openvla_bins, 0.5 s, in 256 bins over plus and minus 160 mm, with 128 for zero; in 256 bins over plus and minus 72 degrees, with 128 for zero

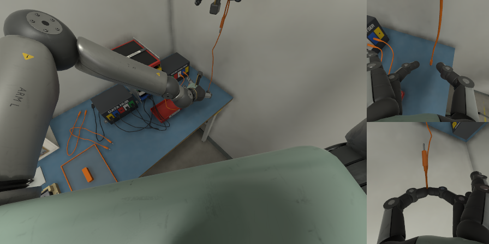R 131 -361 380, 27 -24 93, -93 -33 18, 0, tips 0 -9 130, 23 88 140, 0 6 132, -23 88 140. L 103 -167 686, 45 -33 83, 84 48 -27, 34, tips 0 27 145, 23 -99 132, 0 -25 146, -23 -102 129. Base. Camera 659, 0 -48 -88

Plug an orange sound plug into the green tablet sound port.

129 110 94 128 128 128 0 128 128 128 128 128 128 128 128 128 128 128 128 128 128 130 128 128 128 69 128 128 128 128 128 128 128 128 128 128 128 128 128 128 128
